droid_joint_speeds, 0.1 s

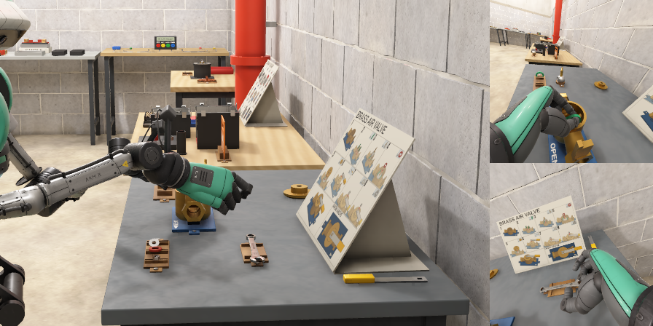R joints 2 69 9 120 61 -42 78, 545 -294 146, 40 69 -60, 86 -50 0, 22, tips 16 21 107, 17 72 107, 6 43 74, -10 40 66, -21 39 60. L joints 39 1 -53 102 -44 -112 123, 542 37 90, 77 -2 -64, -15 -98 -15, 0, tips 17 -38 124, 16 -54 126, 7 -45 63, -10 -43 56, -22 -41 51. Torso joints 229. Base. Camera 190 -1790 534, 25 95 -20, 97 -25 0

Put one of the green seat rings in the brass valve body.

[0.00, 0.00, 0.00, 0.00, 0.00, 0.00, 0.00, 0.77, 0.000, 0.000, 0.000, 0.000, 0.000, 0.000, 0.000, 0.000, 0.000, 0.000, 0.000, 0.000, 0.000, 0.000, 0.000, -0.01, -0.03, -0.02, -0.04, -0.02, 0.00, 0.03, 1.00, 0.000, 0.000, 0.000, 0.000, 0.000, 0.000, 0.000, 0.000, 0.000, 0.000, 0.000, 0.000, 0.000, 0.000, 0.000, 0.000, 0.000, 0.000, 0.00]
